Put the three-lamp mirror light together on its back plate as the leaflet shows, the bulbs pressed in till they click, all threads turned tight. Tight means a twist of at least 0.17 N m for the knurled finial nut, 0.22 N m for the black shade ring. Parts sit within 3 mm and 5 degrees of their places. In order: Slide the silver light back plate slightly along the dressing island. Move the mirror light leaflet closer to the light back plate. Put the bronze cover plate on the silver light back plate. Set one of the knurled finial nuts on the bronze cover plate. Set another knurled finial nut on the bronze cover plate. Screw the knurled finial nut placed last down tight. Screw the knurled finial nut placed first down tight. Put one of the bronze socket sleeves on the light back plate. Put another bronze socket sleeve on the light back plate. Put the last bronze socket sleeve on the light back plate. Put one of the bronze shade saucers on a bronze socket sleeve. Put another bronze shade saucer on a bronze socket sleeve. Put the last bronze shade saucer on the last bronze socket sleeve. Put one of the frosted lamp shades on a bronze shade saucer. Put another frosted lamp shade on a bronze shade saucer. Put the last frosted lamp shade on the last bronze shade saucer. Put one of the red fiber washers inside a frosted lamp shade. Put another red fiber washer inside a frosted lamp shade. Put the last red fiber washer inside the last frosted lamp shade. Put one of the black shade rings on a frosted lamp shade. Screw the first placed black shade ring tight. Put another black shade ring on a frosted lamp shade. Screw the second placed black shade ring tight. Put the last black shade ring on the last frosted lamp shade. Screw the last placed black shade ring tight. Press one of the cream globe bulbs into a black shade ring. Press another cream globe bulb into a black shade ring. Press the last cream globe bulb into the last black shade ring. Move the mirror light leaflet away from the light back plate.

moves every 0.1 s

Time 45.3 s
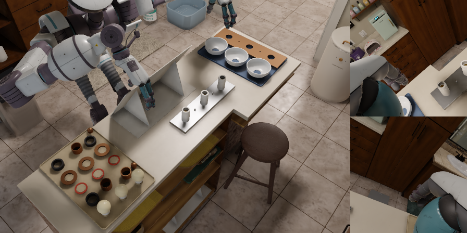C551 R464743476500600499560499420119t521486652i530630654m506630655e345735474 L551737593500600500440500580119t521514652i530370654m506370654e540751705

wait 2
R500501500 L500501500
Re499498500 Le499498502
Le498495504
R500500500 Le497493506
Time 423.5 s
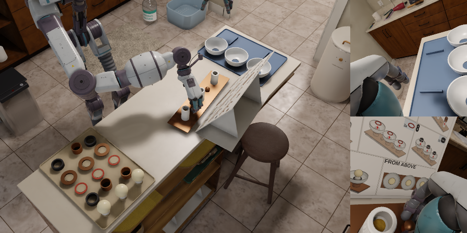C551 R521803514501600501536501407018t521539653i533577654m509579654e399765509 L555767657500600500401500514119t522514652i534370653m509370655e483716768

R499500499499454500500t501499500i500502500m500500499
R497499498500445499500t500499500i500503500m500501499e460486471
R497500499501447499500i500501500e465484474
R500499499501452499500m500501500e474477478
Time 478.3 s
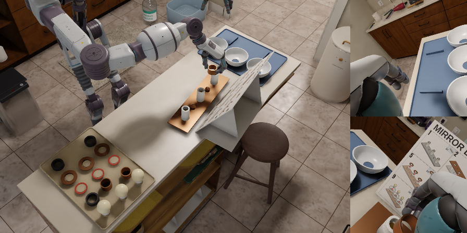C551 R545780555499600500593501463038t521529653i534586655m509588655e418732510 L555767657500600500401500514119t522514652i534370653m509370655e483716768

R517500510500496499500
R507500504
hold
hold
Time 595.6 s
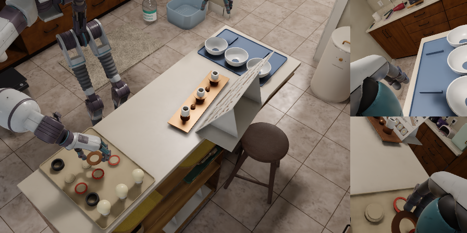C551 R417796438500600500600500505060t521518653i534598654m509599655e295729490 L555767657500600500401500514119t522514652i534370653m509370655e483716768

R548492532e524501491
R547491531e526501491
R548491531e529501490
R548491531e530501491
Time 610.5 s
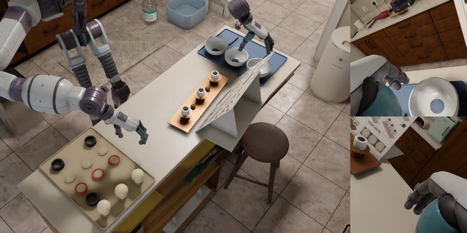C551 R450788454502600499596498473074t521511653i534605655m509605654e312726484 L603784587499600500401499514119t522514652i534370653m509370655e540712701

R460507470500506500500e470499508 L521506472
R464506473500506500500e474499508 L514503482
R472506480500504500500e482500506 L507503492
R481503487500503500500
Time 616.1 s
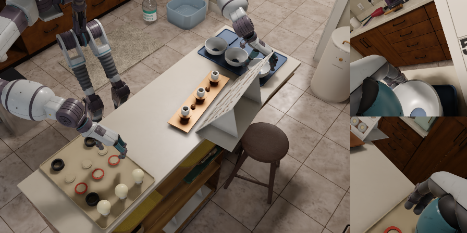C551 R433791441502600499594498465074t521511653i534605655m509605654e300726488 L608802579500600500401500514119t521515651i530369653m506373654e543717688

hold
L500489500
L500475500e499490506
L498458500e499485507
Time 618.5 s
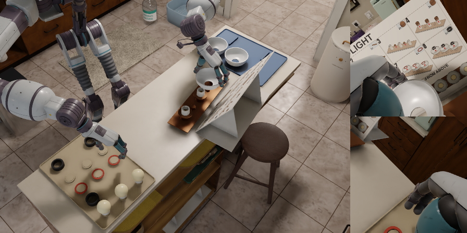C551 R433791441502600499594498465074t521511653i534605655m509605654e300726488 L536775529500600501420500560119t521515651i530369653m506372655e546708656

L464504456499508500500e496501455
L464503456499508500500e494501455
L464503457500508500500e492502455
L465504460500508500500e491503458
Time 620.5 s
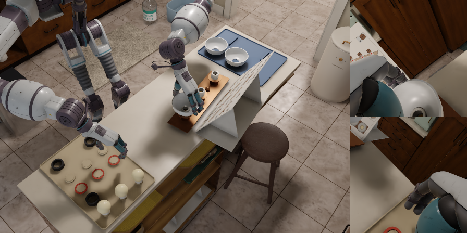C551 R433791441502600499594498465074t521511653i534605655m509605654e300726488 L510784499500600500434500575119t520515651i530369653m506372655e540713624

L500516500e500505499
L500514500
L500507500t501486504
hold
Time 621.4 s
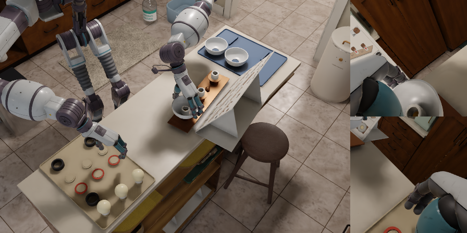C551 R433791441502600499594498465074t521511653i534605655m509605654e300726488 L510788499500600500433500575119t521516651i530370653m506373655e540715624

Li500499499
Lt501500500i500499499m500498500
Lt500501500i500497498m500498500
Lt500503498i500491495m500494498
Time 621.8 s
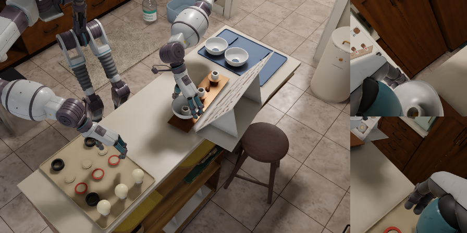C551 R433791441502600499594498465074t521511653i534605655m509605654e300726488 L510788499500600500434500575119t521519650i530368653m506371655e540715624

Lt500508495i500492493m500491495
Lt500507496i500490492m500493496
R500500500 Lt501501498i500496495
Lt501498501i500499500
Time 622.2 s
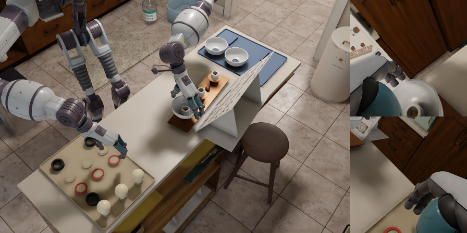C551 R433791441502600499594498465074t521511653i534605655m509605654e300726488 L510789499500600500434500575119t521525646i530359645m506362650e540715624

Lt501497501i500503503
hold
hold
hold
Rt500498500i498504500m499493499
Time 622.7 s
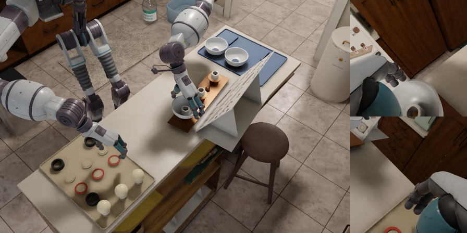C551 R433791441502600499594498465074t521511653i534605655m509605654e300726488 L510789499500600500434500575119t522522647i530362648m506362650e540715624

Rt500490501i495512501m498475488
Rt500482500i492518500m498458466
Rt500480499i491515499m500461449
Rt500486498i492512497m502477460
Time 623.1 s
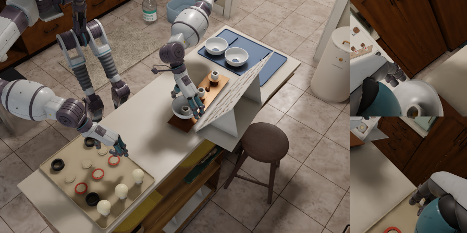C551 R433791441502600499594498465079t521493653i526623655m507562619e300726488 L510789499500600500434500575119t522522647i530362648m506362650e540715624

Ri496506498
Rm500497491
Rm500500493
Rt500501500i500499500 L500498500
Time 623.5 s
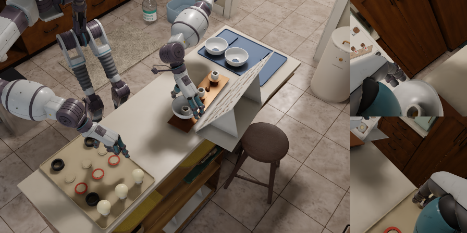C551 R433791441502600499594498465084t521487652i522629653m508554597e300726488 L510789499500600500434500575119t522522647i530362648m506362650e540715624

Rt500504501i499495501 L501487502
Rt500508501i499492501 L504475506t500503499i500498499m500497498
Rt500510501i500491501 L514472520500503500500t500503498e508485527
Rt500511501i500490501 L524479535500505500500m500497498e512487545
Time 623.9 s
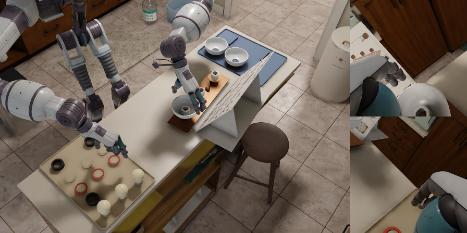C551 R433791441502600500594498465072t521495653i521620654m508555593e300726488 L512781502500600500435500576119t522524646i530360648m506360649e541711629

Rt500510500i500490500 L532490546500507500500e513493558
Rt500510500i500490500 L534498549500508500500e510499561
Rt500510500i500490500 L535503549500508501500e507501563
Rt500510500i500490500 L534505549500507501500e503501561
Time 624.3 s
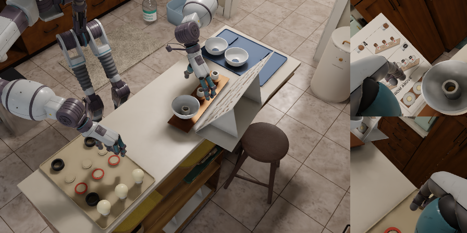C551 R433791441502600499594498465053t521507653i521607655m508555593e300726488 L526778521501600499443501582119t522525645i530360647m506359648e546710653

Rt500510500i500489500 L534506549501507501500e500502560
Rt500509500i500495500 L533504548500507500500e497502559
Rt500502500i500496500 L534505549500507500500e494502557
Rt500502500 L534505549500507501500e492502556
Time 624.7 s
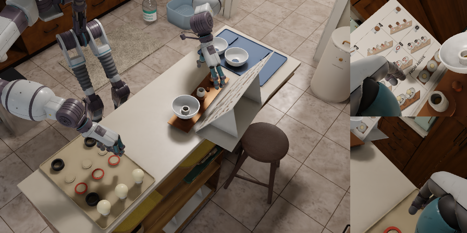C551 R433792441502600500594498465038t521518654i521598655m508555593e300726488 L540781541501600500452501588119t522525645i530360647m506359648e545711678

Ri500496500 L534503549500507501500e489501555
Rt501512499i502487499m500500497 L533506549501507500500e488502550
Rt500501500i500501500m500499500 L534503548500507500500
Rm500500501 L534506549501508501500
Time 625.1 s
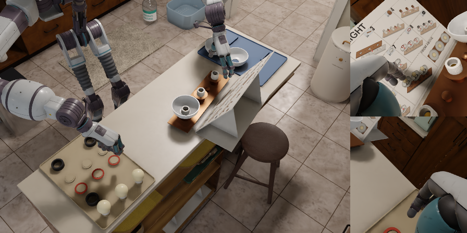C551 R433792441502600500594498465028t522524653i522590654m509554591e300726488 L554783561500600500461500592119t522525645i530360647m506358648e540711699

Ri499507500 L535503549500507501500
L534504548500507500500
L534505548500507500500
L533505548501507500500
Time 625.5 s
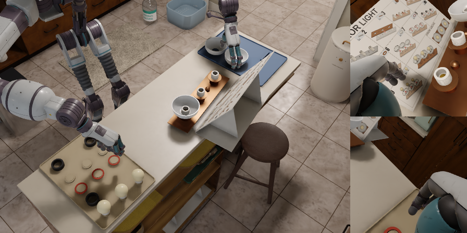C551 R433791441502600499594498465036t521519654i521597654m509555593e300726488 L568784581500600500472501596119t522525645i530360647m506358648e534713716

L532504546501507500500
L529503541500506500500
L522503532500505501500
L515503521
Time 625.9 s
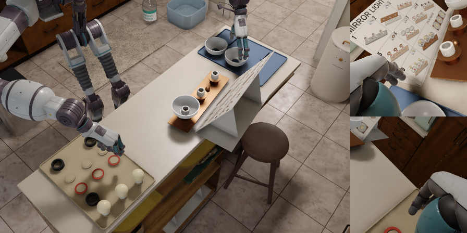C551 R433791441502600499594498465036t521519654i521597654m509555593e300726488 L580786598500600499480501598119t522525645i530360647m506358648e529713725

L507501509501502500500
hold
L500500500
hold
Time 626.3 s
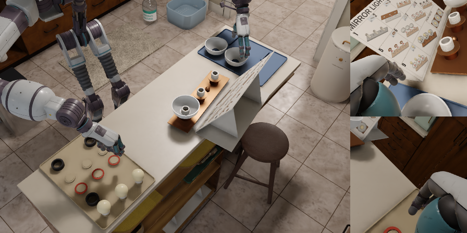C551 R433791441502600500594498465036t521519654i521597654m509555593e300726488 L582786600500600500482500598119t522525645i530360647m506358648e529713725

L500502501
L500512501
L499523501
L499529501500499500500
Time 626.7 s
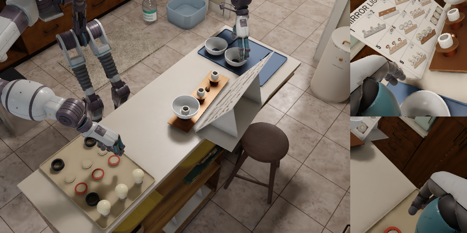C551 R433791441502600499594498465036t521519654i521597654m509555593e300726488 L582789601500600500482500598119t522525645i530360647m506358648e529713725

L499528501
L499525501
L500521500
L500513500
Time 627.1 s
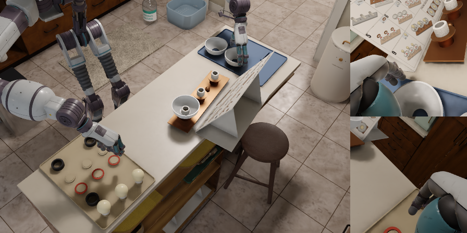C551 R433791441502600499594498465036t521519654i521597654m509555593e300726488 L581801601500600500481500598119t522525645i530360647m506358648e530714723

hold
hold
hold
Lt500497502i500504503m500504503
Lt500494504i500508504m500507504
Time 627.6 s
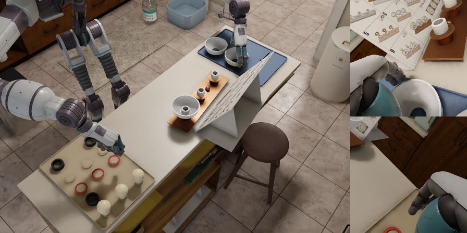C551 R433791441502600499594498465036t521519654i521597654m509555593e300726488 L581802601500600500481500598119t522524646i530360648m506359649e530715723

Lt500491506i500511506m500510506
Lt500490505i500511505m500511504
Lt500490504i500511503m500511502
Lt500498501i499500500m500511501
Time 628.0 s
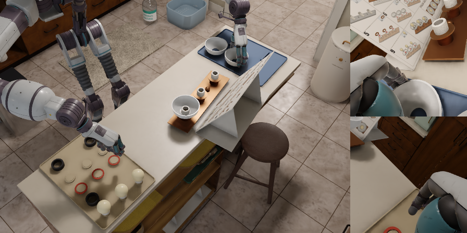C551 R433791441502600499594498465036t521519654i521597654m509555593e300726488 L581802601500600500481500598119t521516651i530370653m506373654e530715723

Lt500494502i499503501m500498500
Lt500487503i499506502m500497500
Lt500483504i500511503m500499500
Lm500502500
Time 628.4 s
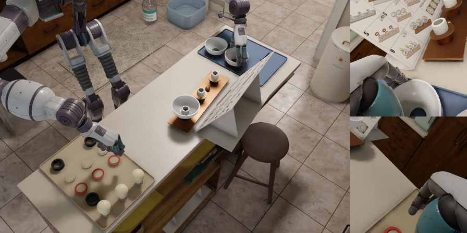C551 R433791441502600499594498465036t521519654i521597654m509555593e300726488 L581802601500600500481500598119t521514652i530369653m506372654e530715723

Lt500485504i500512504m500504501
Li499512504
Lm500503501
hold
hold
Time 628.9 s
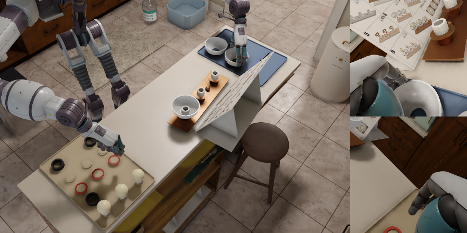C551 R433791441502600499594498465036t521519654i521597654m509555593e300726488 L581802601500600500481500598119t521516651i530369653m505374655e530715723

L500489500
L499475498
L494460491t501483504m500501500
L488455483
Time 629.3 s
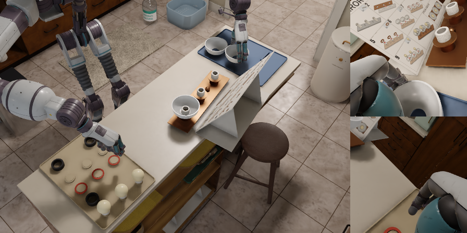C551 R433791441502600499594498465036t521519654i521597654m509555593e300726488 L580793600500600500481500598119t521516651i530370653m505374655e529714724

L480459472500498500500
L475468463500495500500e510496485
L470479456500493500500e513495478
L469486454500492500500e514495474
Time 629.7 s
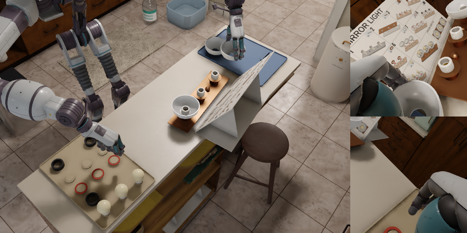C551 R433791441502600499594498465036t521519654i521597654m509555593e300726488 L571779586500600500475500597119t521515651i530370653m505374655e532712719

L467494453500492500500e516495468
L467496452500493500500e516497466
L467498452500493500500e516498462
L467500453500493500500e515498460
